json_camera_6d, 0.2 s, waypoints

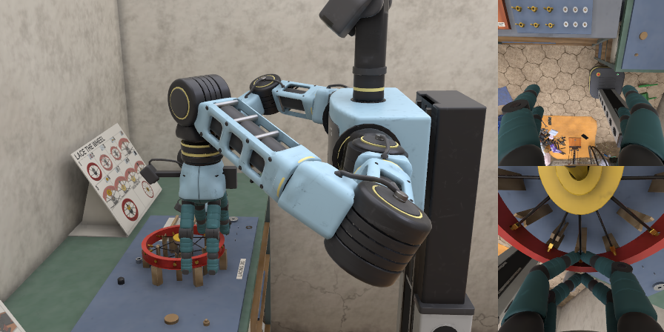R -80 180 1419, 27 91 33, -44 -19 88, 0, tips 19 -8 129, 19 7 130, -19 5 129, -19 -5 129. L -64 118 798, 2 95 30, 8 -30 95, 112, tips 19 66 131, 19 -66 131, -19 -66 131, -19 66 131. Base. Camera 683, -2 -95 -30
{"right": {"position": [-0.080, 0.180, 1.419], "rotation": [-0.858, 0.381, -0.344, -0.436, -0.187, 0.880], "gripper": 0.000, "thumb": [0.019, -0.008, 0.129], "index": [0.019, 0.007, 0.130], "middle": [-0.019, 0.005, 0.129], "ring": [-0.019, -0.005, 0.129]}, "left": {"position": [-0.064, 0.118, 0.798], "rotation": [-0.996, -0.003, 0.084, 0.081, -0.300, 0.951], "gripper": 0.112, "thumb": [0.019, 0.066, 0.131], "index": [0.019, -0.066, 0.131], "middle": [-0.019, -0.066, 0.131], "ring": [-0.019, 0.066, 0.131]}, "base": [0.000, 0.000, 0.000]}

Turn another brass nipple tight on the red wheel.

{"right": {"position": [-0.083, 0.181, 1.424], "rotation": [-0.776, 0.370, -0.511, -0.486, 0.167, 0.858], "gripper": 0.000, "thumb": [0.019, 0.003, 0.124], "index": [0.019, -0.015, 0.117], "middle": [-0.019, -0.014, 0.118], "ring": [-0.019, 0.014, 0.118]}, "left": {"position": [-0.064, 0.118, 0.798], "rotation": [-0.996, -0.002, 0.084, 0.081, -0.298, 0.951], "gripper": 0.112, "thumb": [0.019, 0.066, 0.131], "index": [0.019, -0.066, 0.131], "middle": [-0.019, -0.066, 0.131], "ring": [-0.019, 0.066, 0.131]}, "base": [0.000, 0.000, 0.000]}
